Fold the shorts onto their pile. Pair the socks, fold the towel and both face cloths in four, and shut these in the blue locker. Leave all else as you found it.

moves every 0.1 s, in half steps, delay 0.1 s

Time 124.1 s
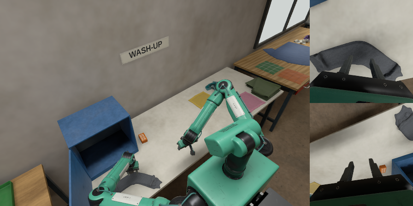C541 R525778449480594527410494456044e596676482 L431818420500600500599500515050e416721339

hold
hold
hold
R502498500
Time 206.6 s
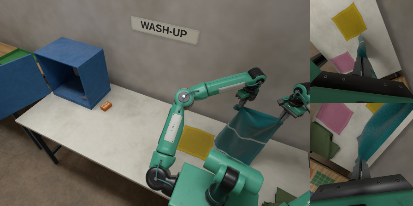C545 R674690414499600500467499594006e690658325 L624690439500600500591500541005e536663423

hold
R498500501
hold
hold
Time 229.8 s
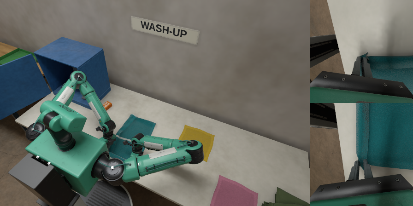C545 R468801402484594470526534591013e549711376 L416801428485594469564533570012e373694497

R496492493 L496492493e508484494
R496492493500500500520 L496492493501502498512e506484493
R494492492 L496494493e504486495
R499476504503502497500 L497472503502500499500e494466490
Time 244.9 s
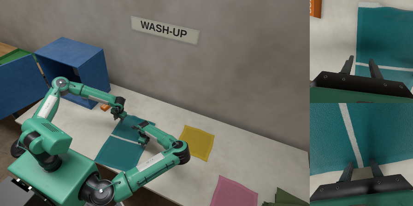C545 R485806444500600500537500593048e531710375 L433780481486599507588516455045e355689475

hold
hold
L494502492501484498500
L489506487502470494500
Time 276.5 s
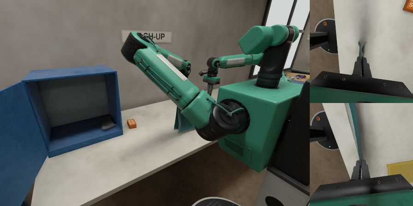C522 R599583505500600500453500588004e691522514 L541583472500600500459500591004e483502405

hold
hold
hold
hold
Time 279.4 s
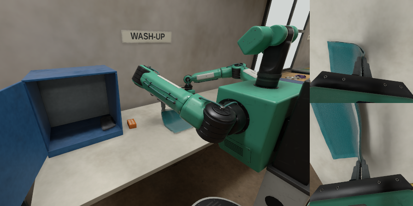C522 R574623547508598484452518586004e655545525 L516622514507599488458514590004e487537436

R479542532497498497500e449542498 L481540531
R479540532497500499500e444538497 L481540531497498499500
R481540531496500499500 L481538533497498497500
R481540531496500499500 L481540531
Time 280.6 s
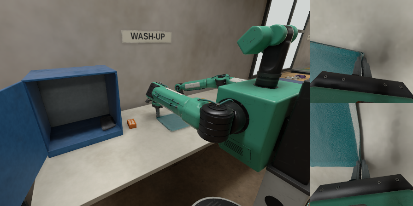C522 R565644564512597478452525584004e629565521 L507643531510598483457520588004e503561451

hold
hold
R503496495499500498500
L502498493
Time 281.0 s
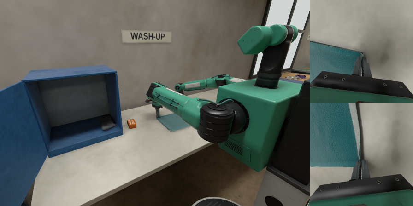C522 R564644564512597478452525584004e629565521 L507644531510598482457520588004e503562451

hold
hold
L501496497
hold
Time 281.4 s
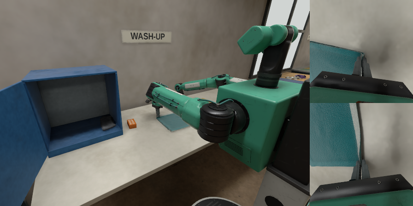C522 R565644564513597478452526584004e629565521 L507644531510598483457520588004e503561451

R499496498500500500510 L499496498500500500510
R499494503 L498496501
R497494505500500500518 L497494505500500500514
R496494506 L496494506
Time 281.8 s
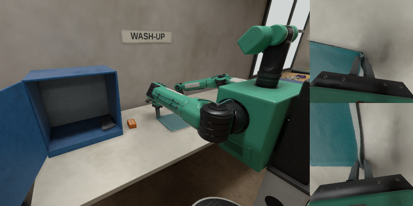C522 R564644565513597478452526584014e628565521 L507643531510598483457520588014e503562451

R496494506500500500514 L494494506500500500514
R496492508 L496494506
R497488505502508499500 L501482502502506499500
R498482501508520498500 L506464494506520500500
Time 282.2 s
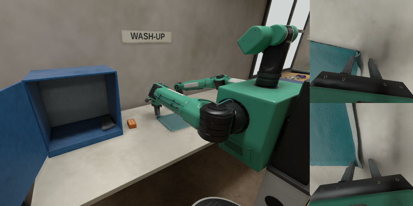C522 R563643567513597478452526584041e625566520 L506643533511598482457521588040e507563453

R499474498512530498500 L512452484508530499500
R498472494512536498500 L523452474508534499500
R499472496512536498504 L532460469508532498504
R496474495512536498500 L538470467510534499500
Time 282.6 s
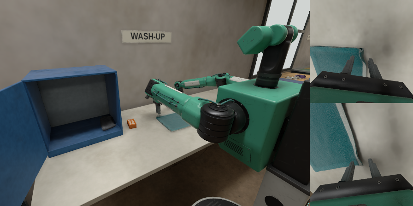C522 R563639567510598482469521593041e629561521 L508635531508599485474516595040e500555449

R494474494510536499500 L539478464508534499500e476462478
R495474491510536499500 L540480462508534499500e481462481
R493476490511536501503 L540484462508532499503e482472483
R491478486511536501500 L540488462506532500500
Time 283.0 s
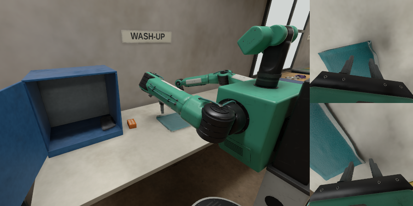C522 R561634566508599487494513599045e632556522 L516630524505599490498510599044e494545443

R489482485509536501500 L542490461506534500500
R489482485509536501500 L543492463506534500500
R488484483509536503503 L545494462507534502503
R486486482509536503500e501482497 L544494461507534502500
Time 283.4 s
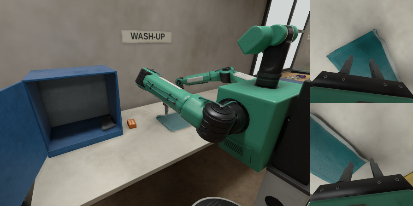C522 R559631564504600493520506598048e635551523 L525628517503600495522505597047e490539439

R486490482508536504500e492480496 L542494461507534502500
R485492480508536504500e492482496 L542498461505532503500
R477496476507536502500e486496496 L545502469505534503500
R465502471503536501500e470506493 L549506482503536501500
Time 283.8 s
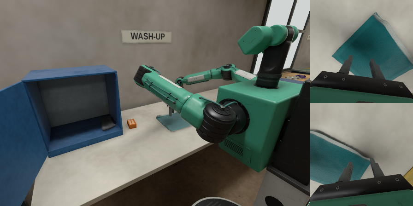C522 R556629561501600499545501590051e636546523 L534627509500600499545501590050e489536437

R456508468500536500500e455512489 L554514491500536500500
R452510469500536500500e450512487 L555516495500536500500
R452512467500536500500e449512485 L555514495500536500500
R454510467500536500500 L555512495500536500500
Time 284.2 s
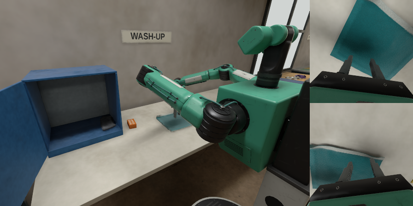C522 R548630555500600500566500575051e630547521 L544630507500600500566500575050e492536440

R454510467500536500500 L555512495500536500500
R452510467500536500500 L555514495499536498500
R462508474500528500500 L542510495499528498500
R481502485 L522504495500514500500
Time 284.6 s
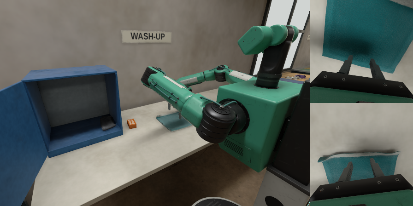C522 R538633549500600500583500555051e620548517 L556633507500600500583500555050e498539445

hold
hold
hold
hold
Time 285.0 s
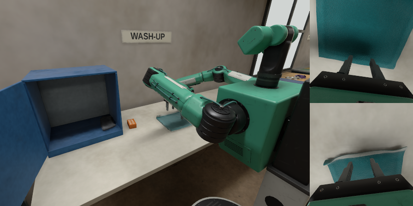C522 R535633547500600500587500550051e618549516 L559633506500600500587500550050e499540446

hold
L500498500
hold
L500498500
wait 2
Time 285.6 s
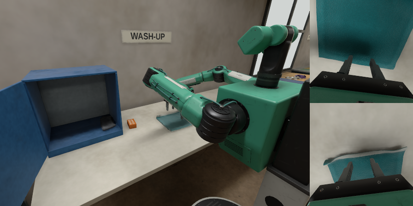C522 R535633547500600500586500550051e618549516 L558633507500600500587500550050e499540446

R501512497500500500503 L499512498500500500503
R503526497 L501526496
R503534497 L500532494
R503532497 L499530496
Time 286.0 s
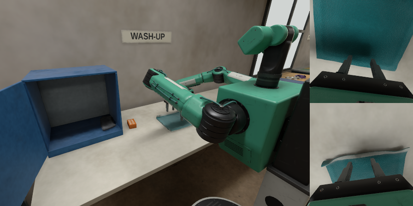C522 R535637547500600500586500550054e618550516 L558637506500600500587500550053e499542447

R503532497 L499530496
R501532497 L501532496
R501532497 L501532496
R503530497 L500528494
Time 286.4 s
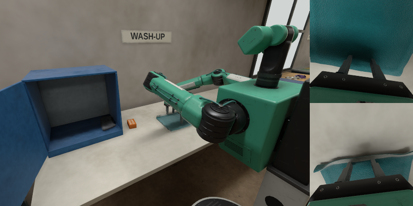C522 R535644547500600500586500550054e617555517 L558644506500600500587500550053e500546448

R503518497 L500518494
R503508497
hold
R501508497500500500500 L499506498
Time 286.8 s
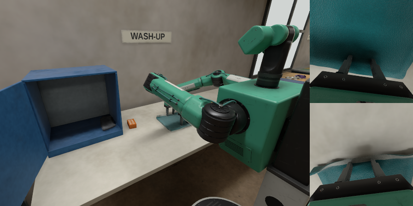C522 R536646547500600500586500550054e617557516 L558646506500600500587500550053e500548448

hold
hold
R503504497 L499504498
R503500497 L499500498
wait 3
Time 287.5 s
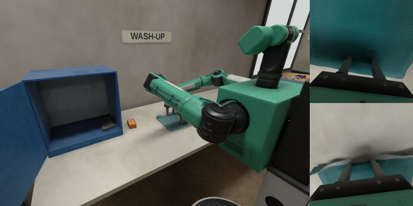C522 R536646547500600500586500550054e617556517 L558646506500600500587500550053e500548448

R503502497500500500494 L499502498500500500494
hold
hold
R501502497499500498494 L499502498500500500494
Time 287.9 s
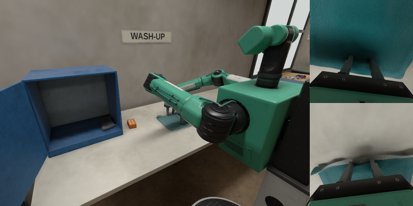C522 R536646547499600500586500550048e617556517 L558646506500600500586500550047e500548448

hold
hold
R501502497500500500494 L501502497501500502494
hold
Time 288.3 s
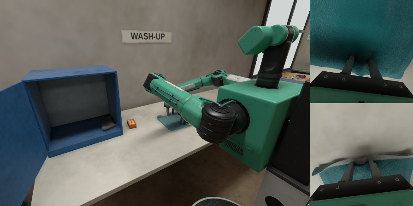C522 R536646547500600500586500550036e617556516 L558646506500600500586500550035e500548448

L501502497500500500500
R501502497500500500494 L499502498500500500494
hold
hold
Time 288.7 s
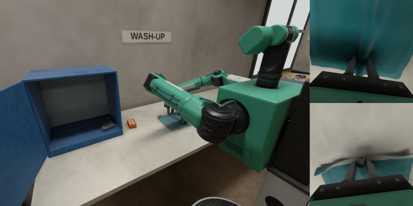C522 R536646547500600500586500550030e617556516 L558646506500600500586500550030e500547448

R501502497500500500494 L501502497500500500494
hold
hold
hold
R502502499500500500493 L499502496500500500493
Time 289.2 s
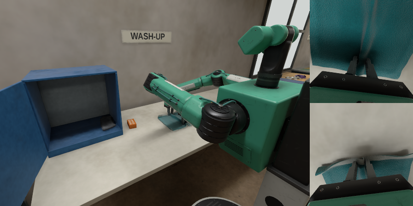C522 R536646547500600500586500550024e617556516 L558646506500600500586500550024e500547448

hold
L499502498
hold
R501502497500500500494 L501502497500500500494
hold
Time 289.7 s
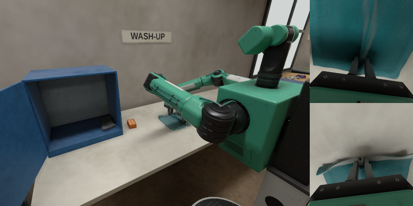C522 R536646547500600500586500550018e617556516 L558646506500600500586500550018e500547448

R501502497500500500494 L499502498500500500494
hold
R502502499500500500494 L499502496500500500494
R502502499500500500494 L499502496500500500494
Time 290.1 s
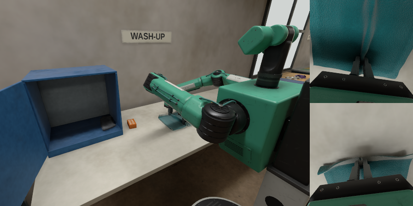C522 R536646547500600500586500550011e617556516 L558646506500600501586500550011e500547448

R501502497500500500495 L499502498500500500495
R501502497500500500495 L499502498498500501495
R502502499500500500495
hold
